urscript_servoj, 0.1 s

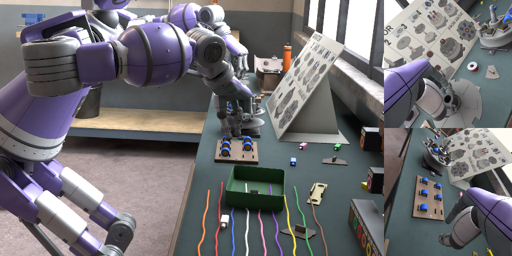R joints 144 83 -104 118 104 -57 -29, 471 -275 91, 14 -8 -99, 52 86 0, 12, tips 15 28 124, 15 66 125, 7 44 75, -10 40 66. L joints 103 85 -55 118 93 -66 3, 474 308 112, 0 0 -100, -87 50 0, 16, tips 15 -30 124, 24 -61 125, 7 -61 125, -10 -43 55. Torso joints 301. Base. Camera 448 -1292 400, -7 96 -29, 100 7 2
servoj([2.5140, 1.4489, -1.8065, 2.0665, 1.8066, -0.9957, -0.5068]) # right
rq_move(224) # right
set_thumb([0.015, 0.028, 0.124]) # right
set_index([0.015, 0.066, 0.125]) # right
set_middle([0.007, 0.044, 0.075]) # right
set_ring([-0.010, 0.040, 0.066]) # right
servoj([1.7959, 1.4865, -0.9681, 2.0651, 1.6163, -1.1446, 0.0581]) # left
rq_move(213) # left
set_thumb([0.015, -0.030, 0.124]) # left
set_index([0.024, -0.061, 0.125]) # left
set_middle([0.007, -0.061, 0.125]) # left
set_ring([-0.010, -0.043, 0.055]) # left
set_torso([0.301])
set_base([0.000, 0.000, 0.0000])

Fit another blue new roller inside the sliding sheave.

servoj([2.5271, 1.3387, -1.8489, 2.0357, 2.0159, -1.0212, -0.8160]) # right
rq_move(225) # right
servoj([1.8031, 1.4858, -0.9639, 2.0652, 1.6202, -1.1526, 0.0595]) # left
rq_move(252) # left
set_thumb([0.016, -0.050, 0.117]) # left
set_index([0.022, -0.053, 0.122]) # left
set_middle([0.006, -0.049, 0.119]) # left
set_torso([0.299])
set_base([0.000, 0.000, -0.0004])
